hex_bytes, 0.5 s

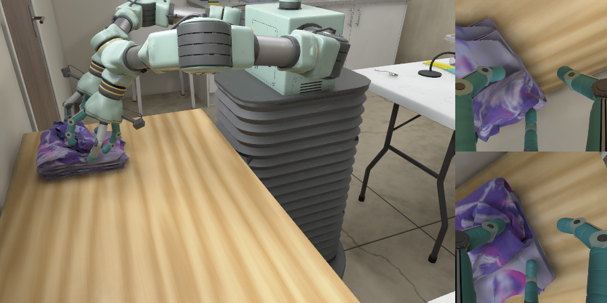R -425 431 956, -43 89 -17, 52 39 76, 77, tips 0 -46 146, 40 23 147, -40 24 146. L -346 429 788, -43 89 -17, 39 1 -92, 78, tips 0 47 147, 41 -23 147, -41 -24 147. Base. Camera 509, 0 49 87, 100 0 0

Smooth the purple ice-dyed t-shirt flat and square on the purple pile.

80A8097F97EF7EB80375C8008008008008008008008008007FA80B7FD7FD81280673A800800800800800800800800800800800800
